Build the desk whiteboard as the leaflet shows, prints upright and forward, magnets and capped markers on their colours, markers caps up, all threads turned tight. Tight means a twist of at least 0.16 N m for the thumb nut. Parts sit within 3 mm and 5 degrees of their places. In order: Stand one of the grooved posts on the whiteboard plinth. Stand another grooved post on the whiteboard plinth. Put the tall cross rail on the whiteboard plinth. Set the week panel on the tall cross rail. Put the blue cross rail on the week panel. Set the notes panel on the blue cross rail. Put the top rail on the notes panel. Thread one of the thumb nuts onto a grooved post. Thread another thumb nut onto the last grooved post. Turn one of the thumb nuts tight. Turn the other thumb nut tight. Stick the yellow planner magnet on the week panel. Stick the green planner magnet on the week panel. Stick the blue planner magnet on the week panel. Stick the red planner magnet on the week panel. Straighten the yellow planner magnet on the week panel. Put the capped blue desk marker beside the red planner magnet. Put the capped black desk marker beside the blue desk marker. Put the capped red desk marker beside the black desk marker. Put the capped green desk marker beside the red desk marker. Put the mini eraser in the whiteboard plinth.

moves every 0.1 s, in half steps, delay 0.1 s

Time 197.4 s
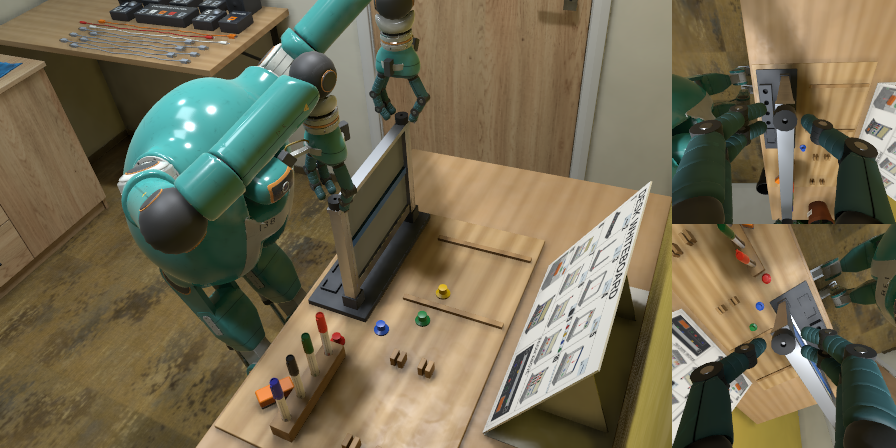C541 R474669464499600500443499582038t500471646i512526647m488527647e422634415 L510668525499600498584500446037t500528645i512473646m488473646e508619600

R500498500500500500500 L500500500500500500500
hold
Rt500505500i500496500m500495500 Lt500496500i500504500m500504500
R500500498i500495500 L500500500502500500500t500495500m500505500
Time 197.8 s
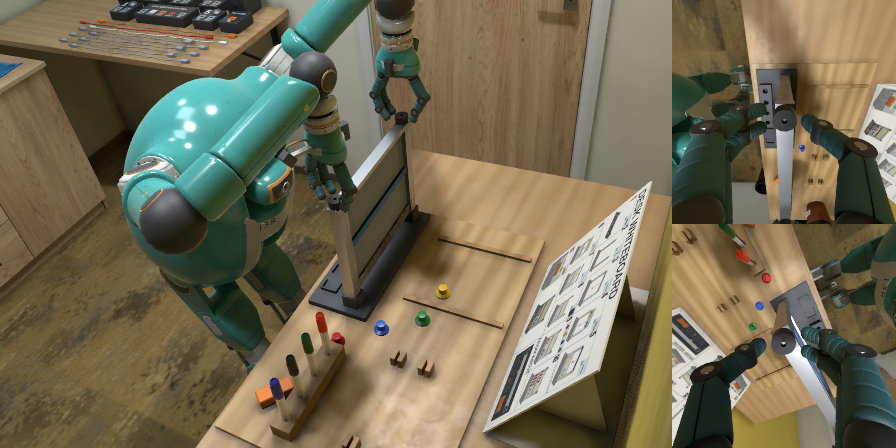C541 R474669464499600500443499582037t500472646i512526647m488526647e422634415 L510668525499600498584500446036t500527645i512474646m488474646e508619600

Rt500505500i500495500m500495500 L502500498i500504500
R500500498498500502500t500505500i500495500m500495500 Lt500495500i500504500m500505500
Rt500505500i500495500m500495500 Lt500495500i500504500m500505500
R500500500500500500500t500505500i500495500m500495500 Lt500495500i500504500m500505500
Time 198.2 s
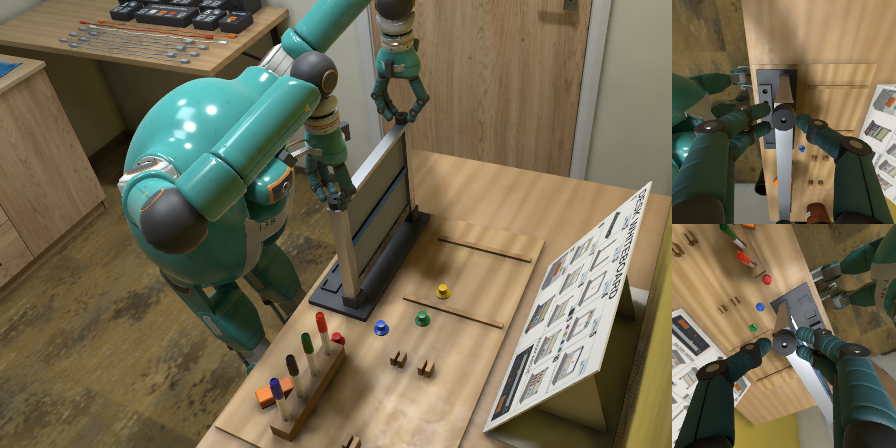C541 R474669463498600500443499582024t500479646i512520647m488520647e422634415 L510668525499600499584500446024t500521645i512479646m488480646e508618600

Rt500505500i500495500m500495500 Lt500495500i500504500m500505500
Rt500500499i500495500m500499500 Lt500501500i500504500m500501500
Rt500502499i500499499m500498499 Lt500499500i500500501
Rt500513495i500492497m500490496 Lt500488496i500507498m500509497
Rt500524490i500485493m500483493 Lt500476489i500515494m500517493
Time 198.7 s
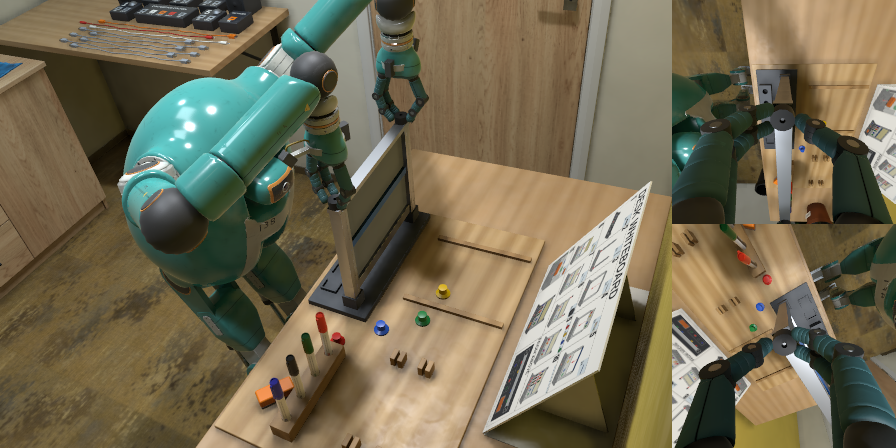C541 R474669463498600500443499582020t500480646i512516646m488518647e422634415 L510668525499600499584500446020t500519646i512481647m488482647e508618600

Rm500483493 Lt500470484i500522490m500523490
Ri500485494 Lt500472485
R500500500500506500500m500482493 L500500500500506500500i500522490m500524490
R500500500500540500500 L500500500500542500500
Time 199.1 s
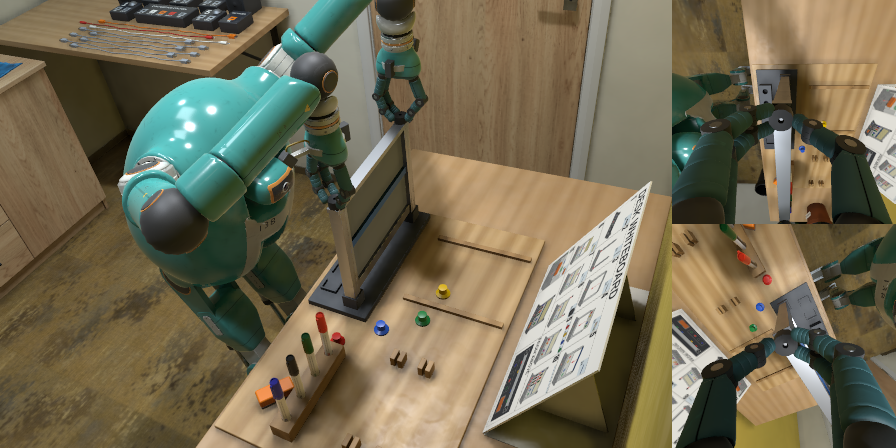C541 R474669463498600500445499583017t500482645i512515646m488518647e422634415 L510669525499600499583501445017t500517645i512482646m488483646e508619600

R500500500500578500500 L500500498500580500500m500523490
R498500502500594500500e485478505 L500500498498596500500
R498500502502596500500 L500500498498598500500e510512496
R498500502502598500500 L498500500500600500500
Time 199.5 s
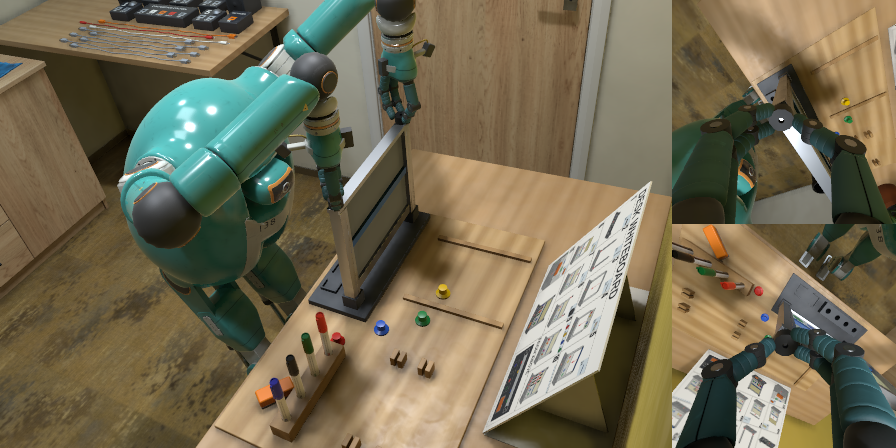C541 R474669464499600501507499600017t500482645i512515646m488518647e419630416 L510669525498600500531500405017t500517645i512482646m488483646e511622598

R500500500500598500500 L498500500500600498500
R500500500500598500500 L498500500498600500500e510514496
R500500502500596500500e483480505 L498500500498592500500t500475488i500521492m500520492
R500500502500596500500 L500500500500558500500t500481491i500516494m500515494
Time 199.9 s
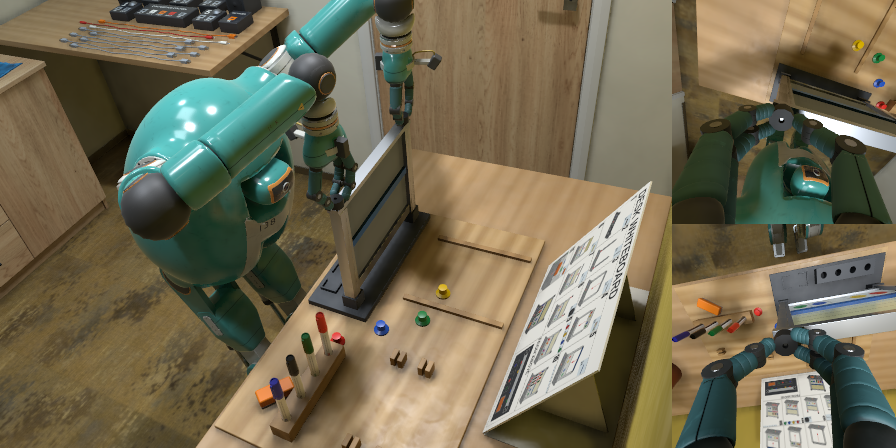C541 R474669464500600502573499569017t500482645i512515646m488518647e417627417 L509669525499600501459500409017t500517645i512482646m488483646e513625598

R500500502500590500500
R500500502502556500500 L500500500
R500500500502520500500 Lt500478490i500518493m500517494
Lt500475487i500521491m500520492
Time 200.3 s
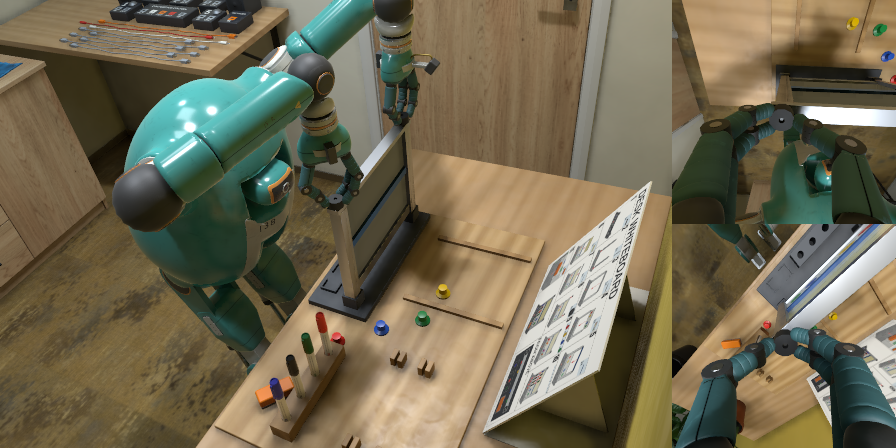C541 R474669464500600502595499531017t500482645i512515646m488518647e415625418 L509669525500600501451501413017t500517645i512482646m488483646e513625597

Rt500523489i500483493m500480492 Lt500472486i500523490m500522491
R500500502500506500500t500527486i500480491m500477490 L500500500500506500500
R500498502500536500500t500528485i500479491m500476490e493486507 L500498500498538500500t500478489i500518492m500517493
R502498502500568500500 L498498500498570500500t500479490i500517493m500516494
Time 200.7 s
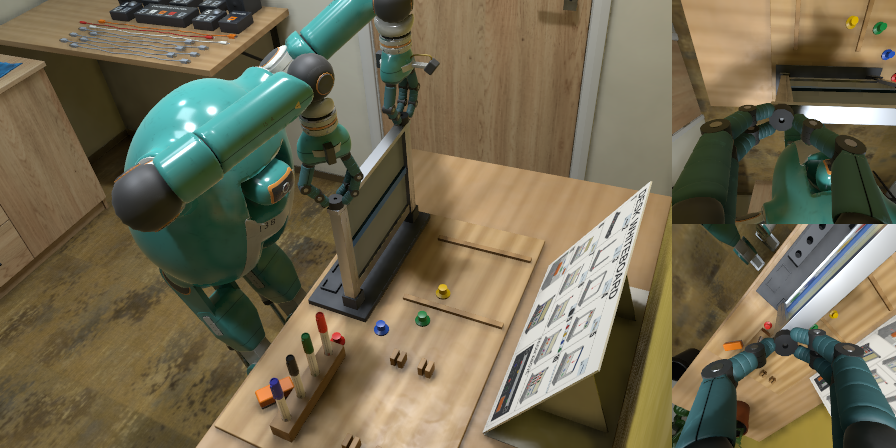C541 R474669464500600502598499519016t500483645i512515646m488518646e415624418 L509669525500600501440501420017t500517645i512482646m488484646e513626597

R502498502500584498500 L498498502498584500500t500480491m500515494e506508497
R502500502500586498500 L498498502500588500500i500517494
R502500502502588500500 L498498500500588500500
R502500502502582500500e491484509 L498500500498580500500t500478490i500520492m500516494
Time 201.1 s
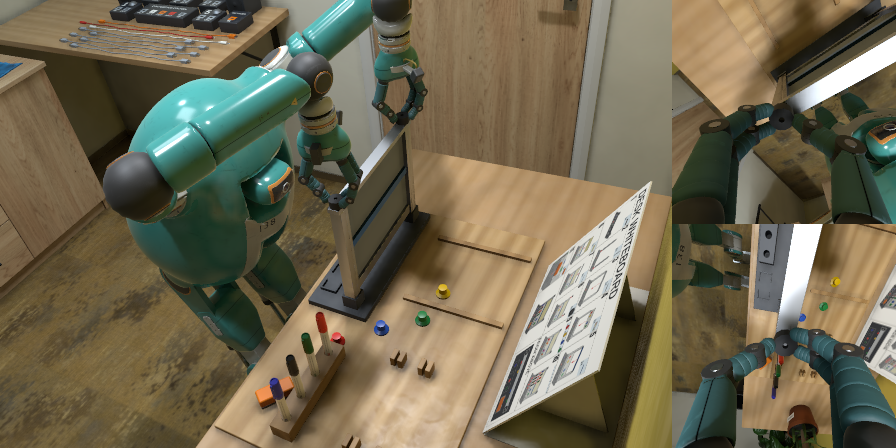C541 R474669464501600501590499456016t500483645i512514646m488518646e413620420 L509669525501600501404501472016t500516645i512481647m488484646e515629596

R502498502500550498500 L498500500498550500500t500476488i500523490m500518492
R500498502500518500500 L498500500500518500500t500474486i500526488m500520491
hold
Lm500519492
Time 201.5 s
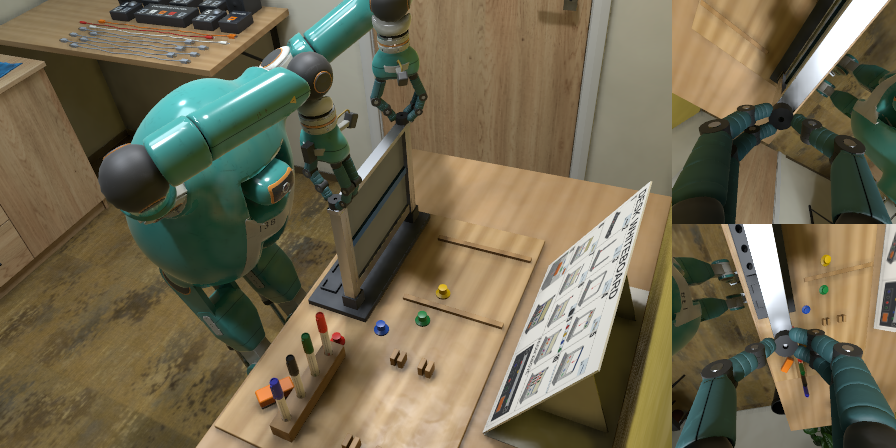C541 R474669464502600500578499437016t500483645i512514646m488518647e412619421 L509669525501600501400501494015t500515644i512480646m488485646e516630597

Rt500521490i500486494m500481492 Lt500480491i500520492m500515494
R500498498500498500500t500507497i500495498m500493498 L502498498501500504500t500493497i500507498m500505498
R501498496500496500500t500499500i500501500m500501500 L504498497503498504500t500501500i500499500m500499500
R501498496500496500500t500498500i500502500m500502500 L502500498502494502500t500502500i500498500m500498500
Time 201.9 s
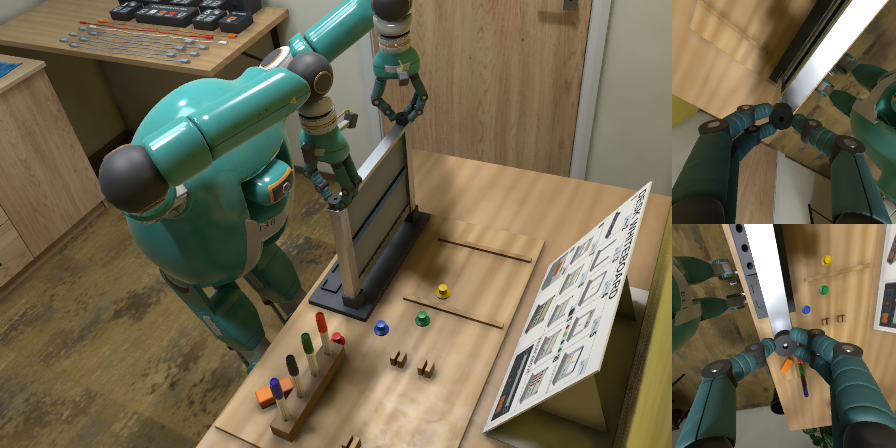C541 R474669464502600501579499438018t500482645i512515646m488519647e412619421 L509669525500600502400500493018t500517645i512479647m488484646e516630596

R499498496500490500500t500497500i500503500m500503500 L500500498500490502500t500503500i500497500m500497500
R498498498500474500500t500497500i500504500m500504500 L500498498500474500500t500503500i500496500m500496500
R500498498498456500500t500491500i500511500m500507500 L502498500500456500500t500509500i500493500m500490500e492488503
R500500500498446500500 L502500500500446500500i500496500
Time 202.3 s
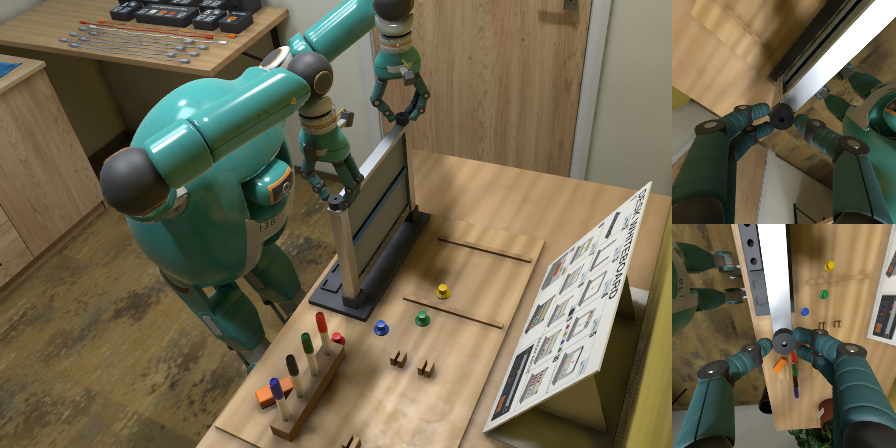C541 R474669464502600500589499455028t500477645i512520646m488523647e413620420 L509668525499600502403499474027t500522645i512475647m488479646e515629596

R500502500500446500500t500495500 L500500500500446500500m500494500
R500502500500466500500t500499500i500503500 L500502500500466500500
L500500500500488500500
R500500500500498500500
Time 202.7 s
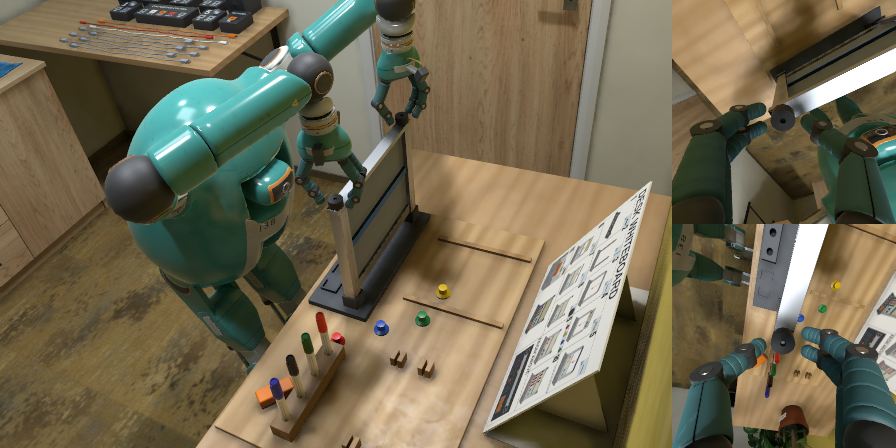C541 R474669464502600501598499480038t500472645i512527646m488527647e413622419 L510668525498600501414499449037t500527645i512473647m488473646e515628597

hold
hold
R498500502t500504500i500496500m500495500 L500502502t500497501i500505500m500503501
R497502505t500505500m500494500 L500502502502500498500t500496501m500504501
R498500502500500502500i500496500 Lt500496500i500505500m500504500
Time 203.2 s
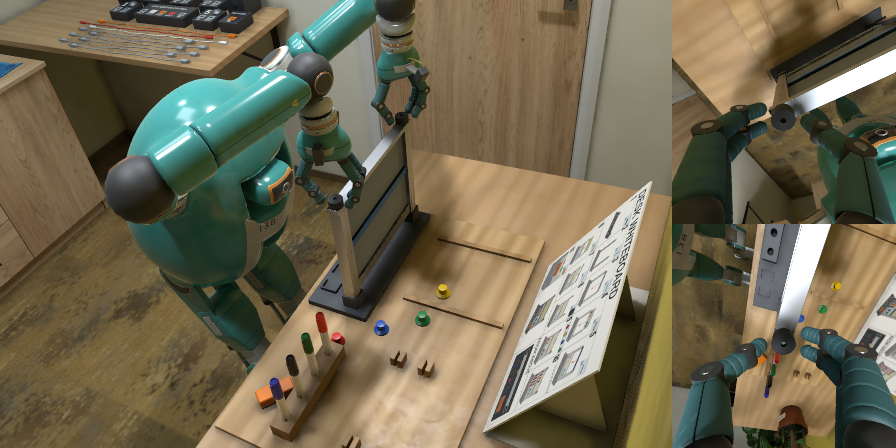C541 R474669464502600501598499480033t500475645i512525646m488524647e413622419 L510669525499600501414500449033t500525646i512476647m488475647e515628597

R500500500t500505500i500496500m500494499 L500500500t500494500i500505500m500506500
Rt500505500i500496500m500494499 Lt500494500i500505500m500506500
Ri500496500m500495500 Lt500495500i500505500m500505500
Rt500505500i500496500m500496500 Lt500501500i500505500m500506500
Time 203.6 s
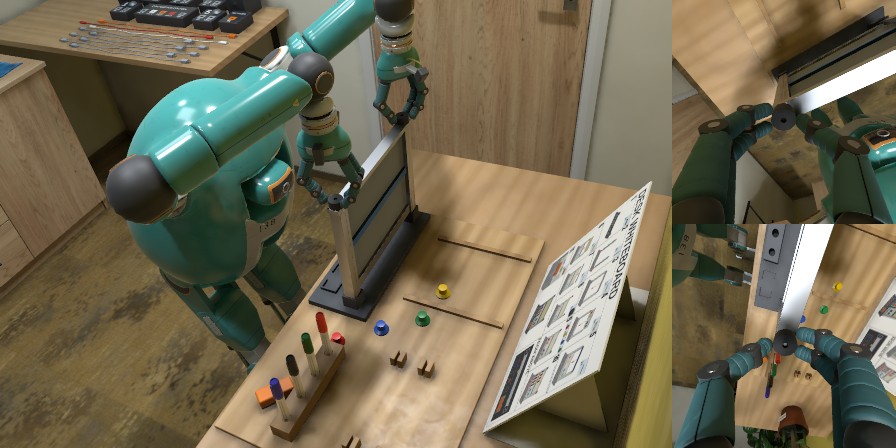C541 R474669464501600501598500480023t500480645i512520646m488518647e414622419 L510669525499600502414500449022t500520646i512481647m488481647e515628597

Rt500499500i500496500m500501500 Li500505500m500506500
Ri500496500 Li500501500m500506500
R500500500t500502499i500501500m500499499 Lt500487496i500507497m500507497
Rt500514495i500493497m500490497 Lt500477491i500513494m500512494
Rt500523491i500487495m500483494 Lt500476490i500515494m500513494
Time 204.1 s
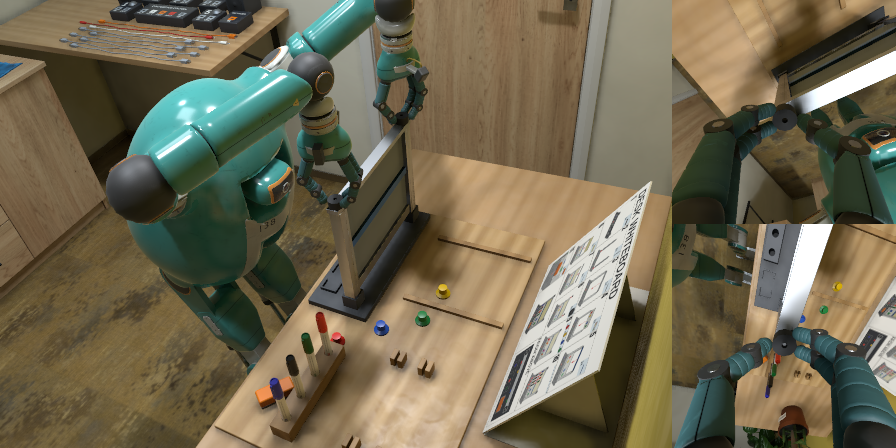C541 R474669464501600501598500480022t500479645i512518647m488518646e414622419 L510669525499600502414500449019t500520646i512484647m488485647e515628597

Rt500519492m500485495 Lt500477489i500516493m500515493
R500500500500504500500t500520491i500485494m500483494 L500500500500508500500t500474487i500520492m500518492
R500498500500526500500t500523489i500483493m500481492e493488505 L500498500500548500500t500472485i500522490m500520490
R500498500500548500500t500525488i500481492m500478491 L500498502500582500500
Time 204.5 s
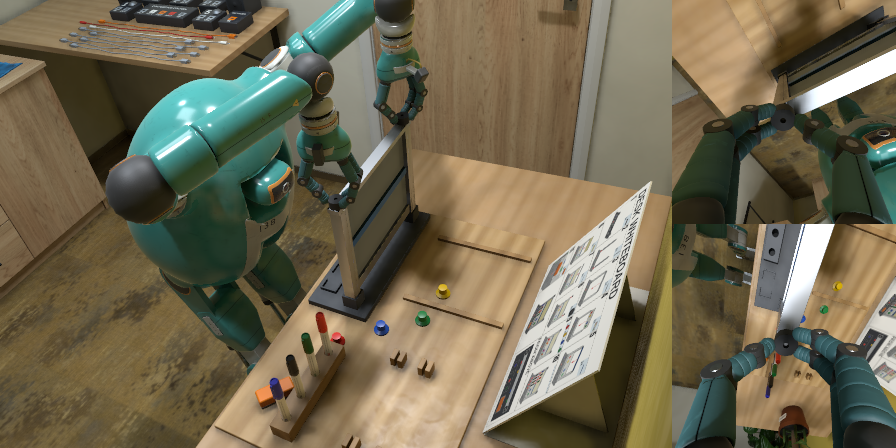C541 R474669464501600501597500476018t500482645i512517646m488517646e413621420 L510669525500600502410500456016t500518645i512484646m488486646e515629596

R500500500500558500500t500527486i500479491m500476490 L500498502498562500500m500520491
R500498500500556500500i500481492m500475489 Lt500473486i500524489m500517492
R498498498500534500500i500483493 L499498496500504500500i500525489m500514494
Ri500484493 L499498496
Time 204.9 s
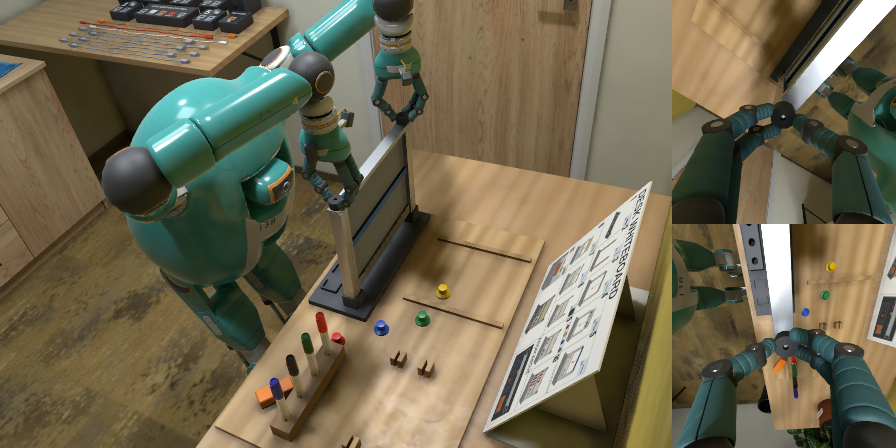C541 R474669464501600500581499441016t500483644i512514645m488519647e413619421 L510669526500600502401500489014t500517644i512482646m488490644e516630596

hold
hold
Rm500473488 Lt500486494i500513495m500507497
L499498494500498502500t500499500i500501500m500501500
L499498494500494502500t500501500i500499500m500499500
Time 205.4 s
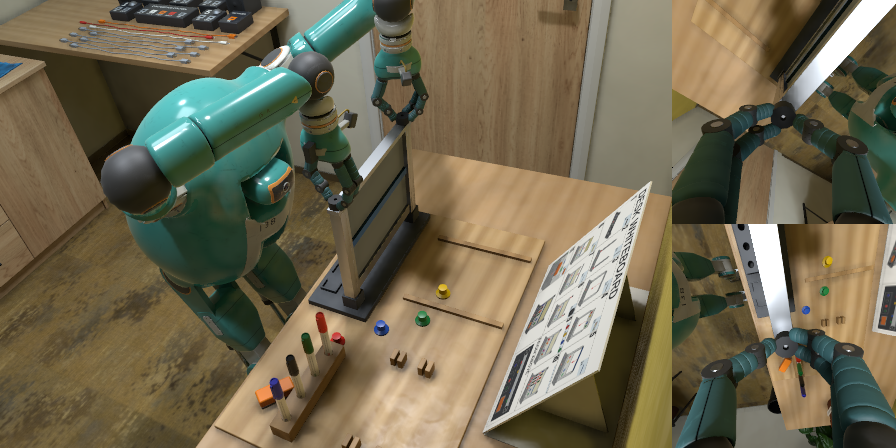C541 R474669464501600500580499440016t500484644i512514645m488519647e413619421 L510669526500600502401500489015t500518645i512482647m488489645e516630596

L499500494500488500500t500503500i500498500m500498500e496492499
L499498494500472500500t500503500i500497500m500496500
L499498494500456500500t500508500i500492500m500488500
L499500496500450500500t500510500m500484501
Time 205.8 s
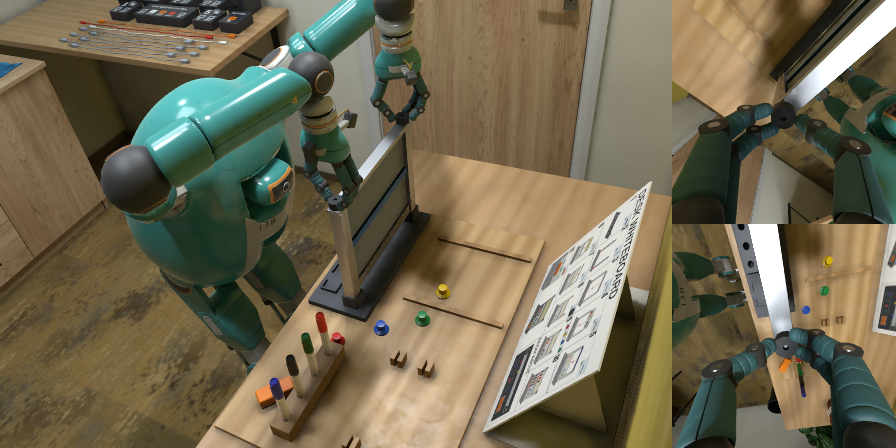C541 R474669464501600500580499440016t500484644i512514645m488519647e413619421 L510668525499600502405500470024t500523645i512478647m488484645e515629596

L500502498500454500500i500495500m500484501
R498498498500502500500 L500500500500470500500t500502501m500493501
Lm500499501
Lm500502500
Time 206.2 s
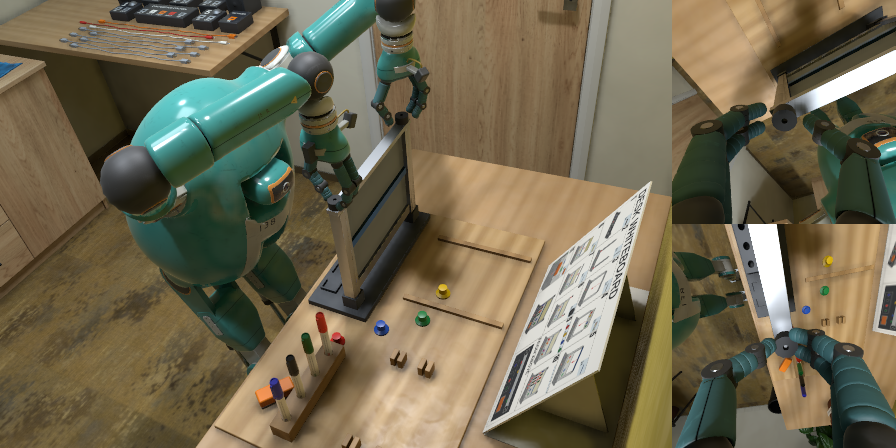C541 R474669464501600500580499440016t500484644i512514645m488519647e412619421 L510668525499600502414500449040t500529646i512473647m488471647e515628596

Lt500499500
Lt500495500i500505500m500504500
L498502498t500494500i500506500m500505500
Lt500494500
Lt500494500i500506500m500505500
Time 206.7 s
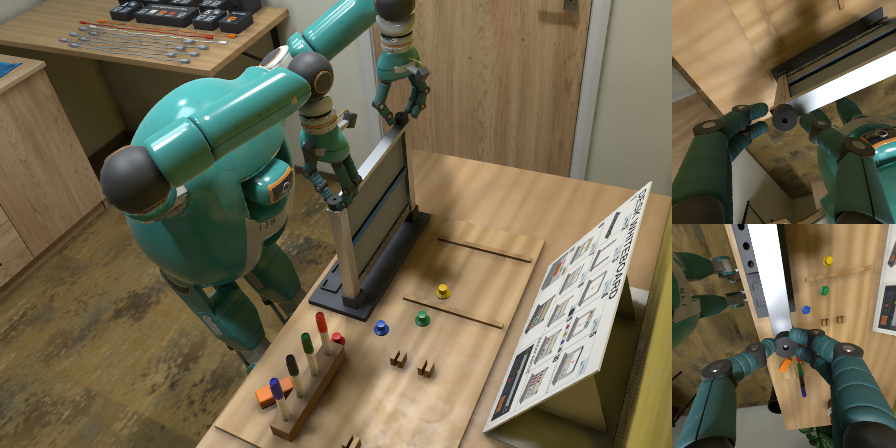C541 R474669464501600500580499440016t500484644i512514645m488519647e412619421 L509669525499600502414500449030t500524646i512477647m488476647e515628596

L500500500498500500500t500494500i500506500m500505500
Rt500525487m500472487 Lt500494500i500506500m500505500
Lt500500499i500506500m500505500
Lt500500499i500501499m500505500
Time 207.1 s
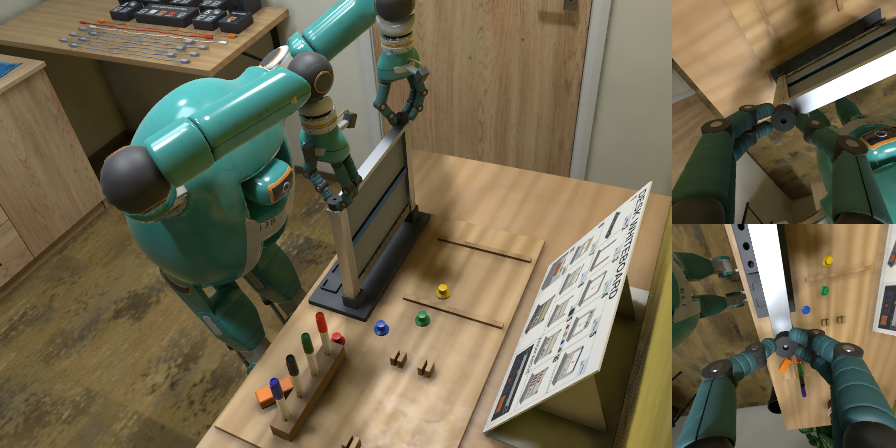C541 R474669464501600500580499440016t500483644i512514645m488519647e412619421 L509669525499600501414499449021t500520646i512482647m488481647e515628597

Lm500505500
Li500500499m500505500
Lt500494498i500505498m500503498
Lt500484494i500514496m500510496
Lt500478490i500518493m500515493
L498498500500504500500
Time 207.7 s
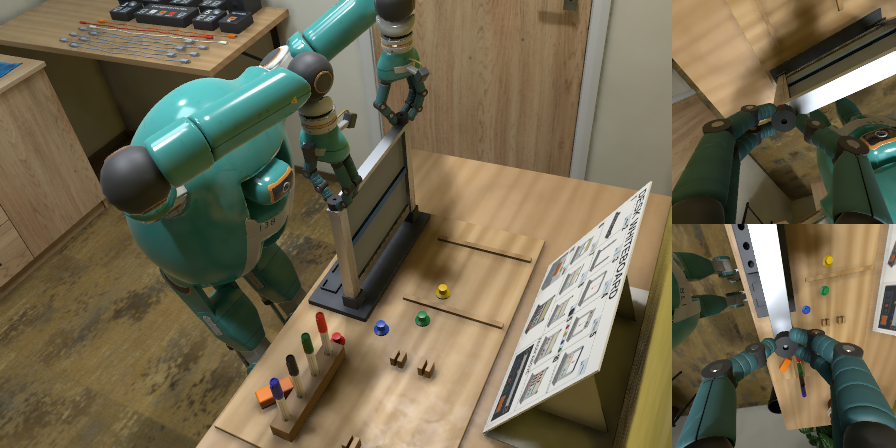C541 R474669464501600500580499440016t500483644i512514645m488519647e412619421 L510669525499600501414499449017t500519645i512484646m488486646e515628597

L498498500500528500500t500479491m500515494e499498496
L500498500500554500500t500477490i500518493m500516494
L500498502500564500500t500475488i500520491m500517492
L500498502500562500500t500472486i500523490m500519491
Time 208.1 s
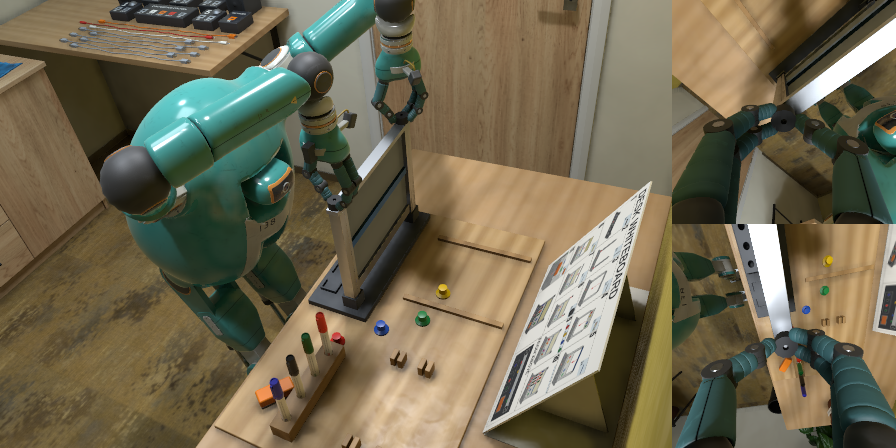C541 R474669464501600500580499440016t500483644i512513645m488519647e412619421 L510669525499600502402499479016t500519645i512484646m488487646e516629596

L500498500500540500500
L500498500500516500500m500519491
hold
hold
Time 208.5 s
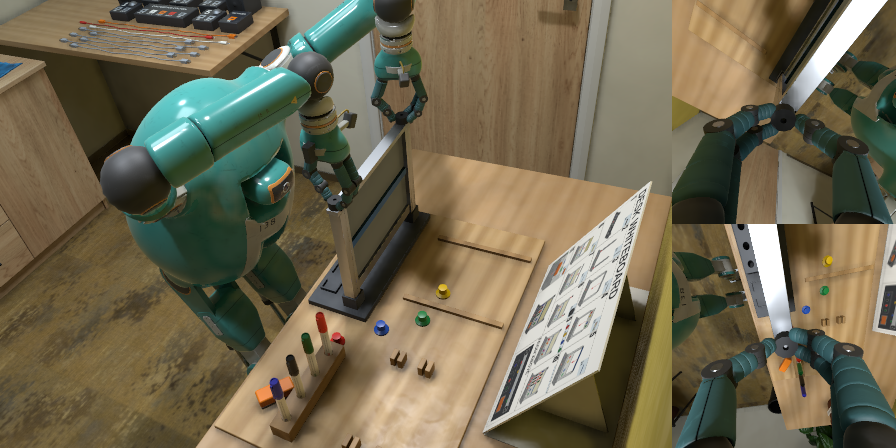C541 R474669464501600500580499440016t500483645i512513646m488519647e412619421 L510669525500600502400500496016t500519645i512484646m488488646e516630596

hold
hold
Rt500525488i500485494m500471486
L500496500
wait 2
Rt500519491i500489495m500478490 Lt500478490i500518493m500514494
Rt500507498i500496499m500492498 Lt500492497i500506498m500505498
Rt500499500i500501500m500501500 Lt500501500i500499500m500499500
Rt500498500i500502500m500502500 Lt500502500i500498500m500498500
Rt500497500i500503500m500503500 Lt500503500i500497500m500497500
Rt500496500i500504500m500503500 Lt500503500i500496500m500496500
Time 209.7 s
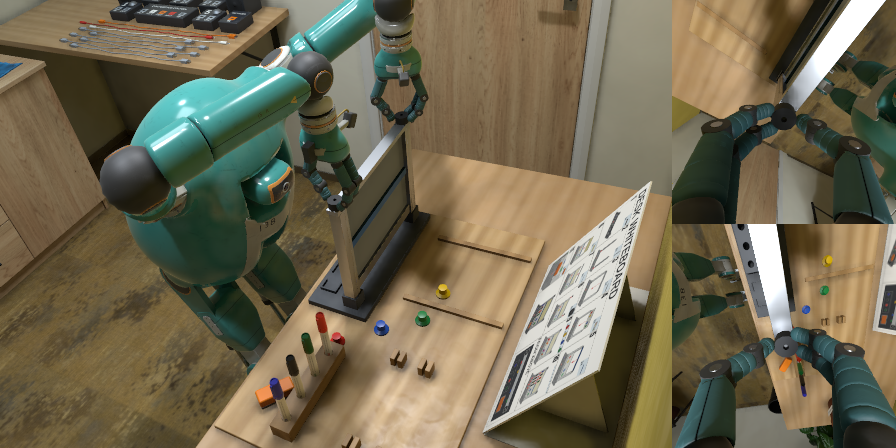C541 R474669464501600500579499439021t500481645i512516646m488522647e412619421 L510668525500600502400500497022t500522645i512481647m488485646e516630596

Rt500492500i500511500m500507500 Lt500508500i500491500m500487500
Ri500511500m500505499 L498500498t500506500i500493500m500485500
Ri500507500 Lt500503500m500489500
Rt500498500 Lm500497500
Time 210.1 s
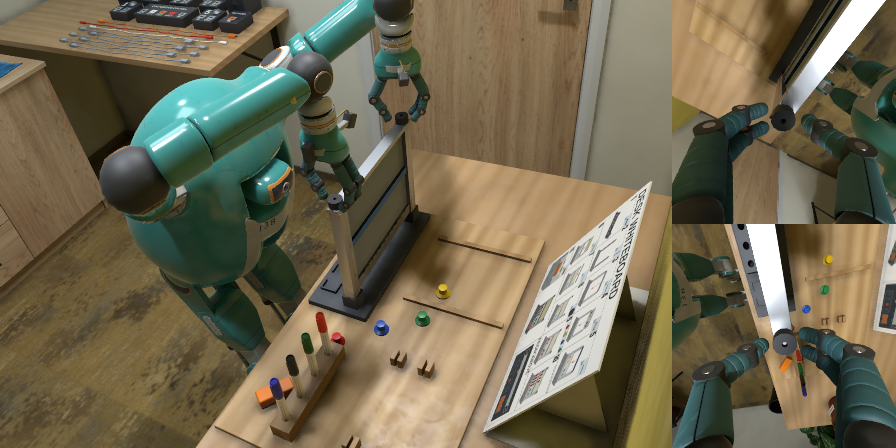C541 R474669464501600500579499439037t500473645i512527646m488527646e412619421 L509668525500600502400500497038t500528645i512474647m488472646e516630595

hold
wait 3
R500498500t500499500 L500496500
R500488500 L500486500
R500476500 L504470501500500498500e491484497
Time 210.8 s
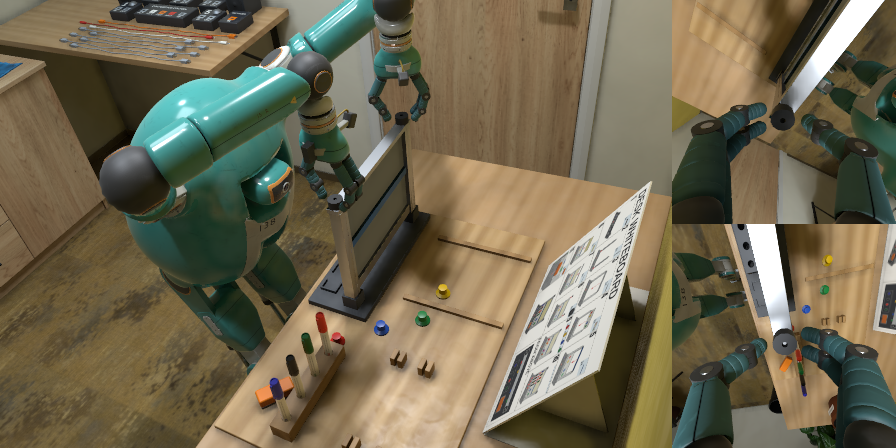C541 R474668464501600500579499439038t500472645i512527646m488527646e412619421 L509667525499600502400500497038t500528645i512473647m488473646e516630595

R502454502500492500500 L517448505494500491500e485476507
R502438502500480500500 L532436513491500483500
R509444503500466500500 L556454531485500472500
R517460503500454500500e519492515 L576482546480500465500
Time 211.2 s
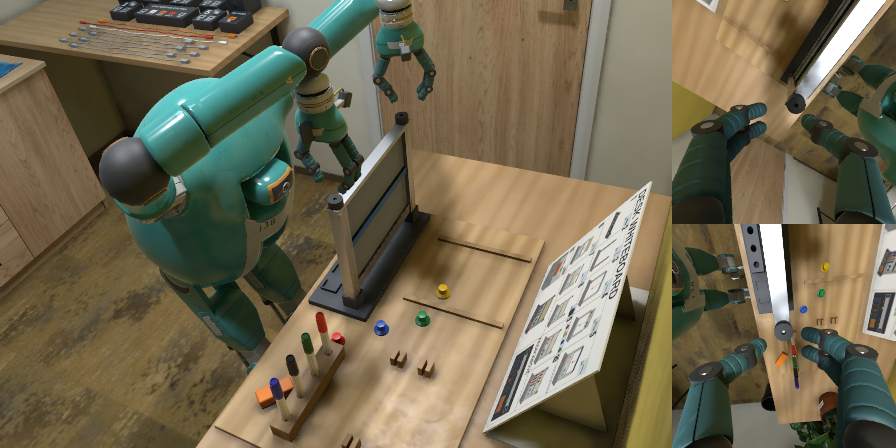C541 R475657464502600501588499452038t500472645i512527646m488527646e413616423 L517656528512599495401512497038t500528645i512473647m488473646e513627600

R533470503498448500500e530496520 L586500555481500469500
R547474501498446500500e542502522 L586506555486502474500
R556482497500450500500e548508523 L584510553488500478500
R556486495500456500500e547506525 L575508549489500480500
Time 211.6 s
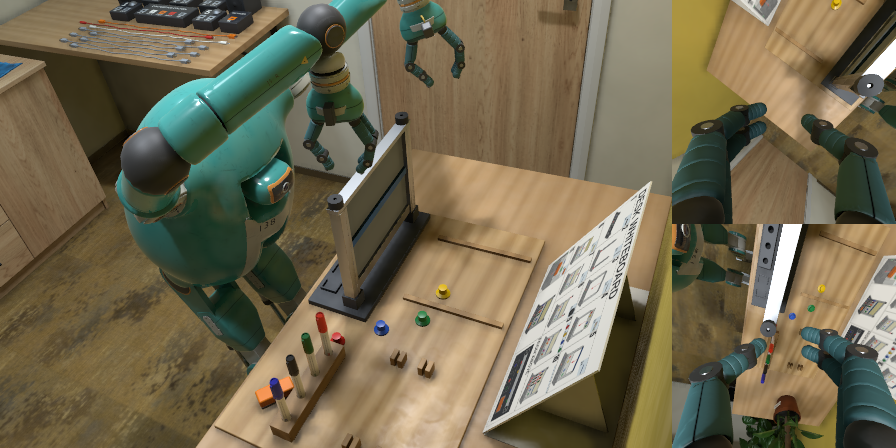C541 R482651465501600501599499485038t500472645i512527646m488527646e419616427 L534656538531594484405530495038t500528645i512473647m488473646e511632614

R542492495500468500500 L554510536491500483500
R524494498500480500500 L534504523494500489500
R510498498498490500500 L516504510497500494500
hold
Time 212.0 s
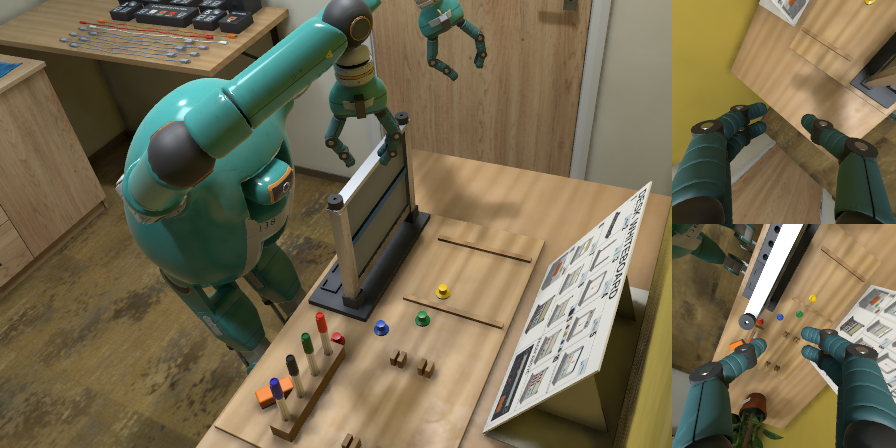C541 R490649464500600501600500507038t500472645i512527646m488527646e428618431 L546658545541589478409540492038t500528645i512473647m488473646e507637624

R500500500
hold
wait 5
R502508500e511522490 L502510500e508512497
R506526497502500502500e535566476 L504528497502500502500e525546490
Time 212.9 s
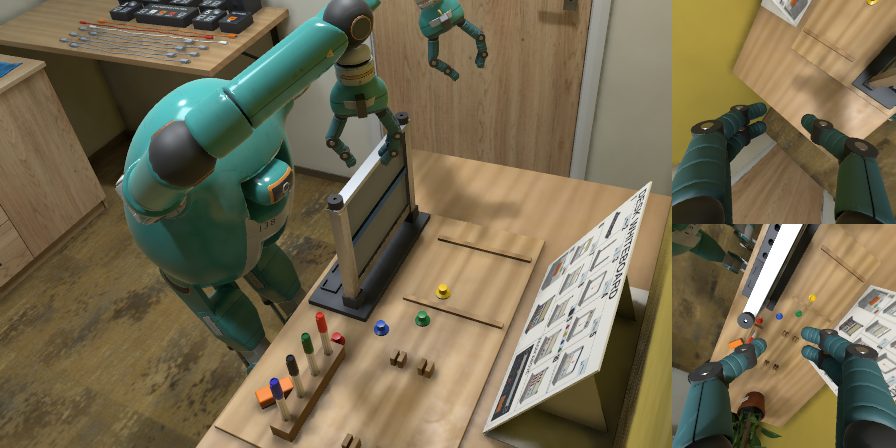C541 R490649464501600501600499507038t500472645i512527646m488527646e429619430 L546658545541589478409540492038t500528645i512473647m488473646e508638624

R507546495e550598472 L506546497e538576482
R506554497e539590477 L506552497500500502500e538590482
R498544502e516560487 L500544500e534586482
R492534503e505542491 L494534503500500498500e531580481
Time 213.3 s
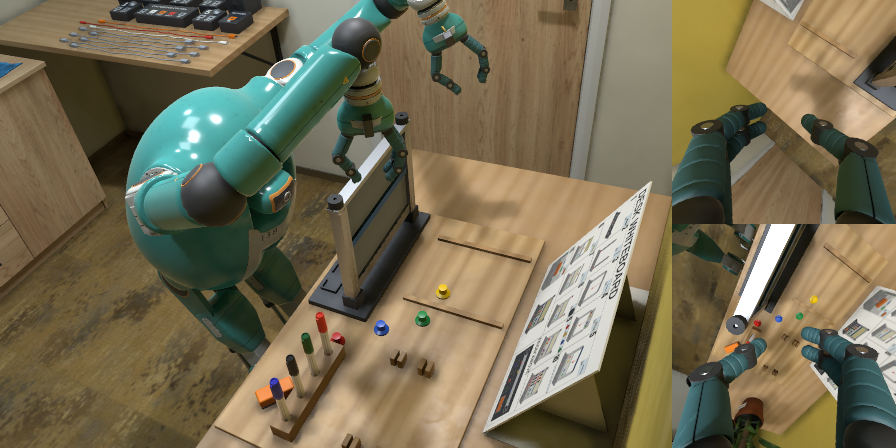C541 R492659463499600502600501507038t500472645i512527646m488527646e436635426 L547667545539590479408539493038t500528645i512473647m488473646e514651622

R492524503500500498500e504532497 L494522503e529570477
R496510503500500498500e500520502 L496510501500500498500e525552478
R498500500 L498498500e514524486
Le504504497
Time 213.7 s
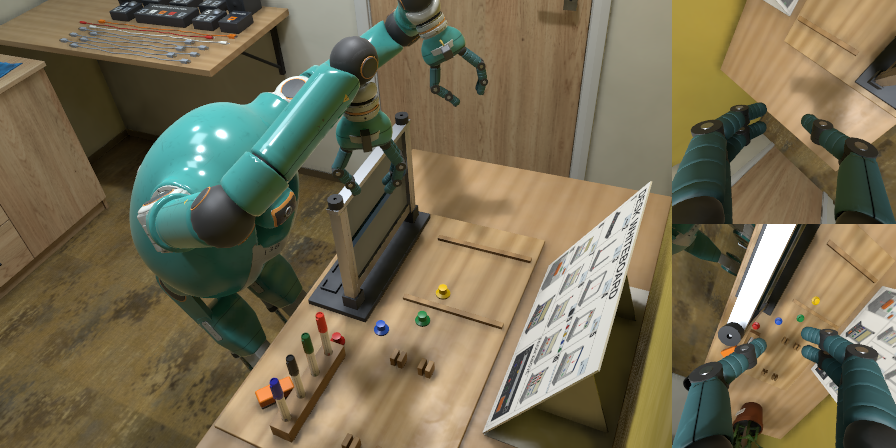C541 R491664464501600502600499507038t500472645i512527646m488527646e436642425 L546673545540589478409540492038t500528645i512473647m488473646e520667616

hold
L500504500500500500500
hold
R502504502500496500500t500503500i500498500m500498500 L500502500
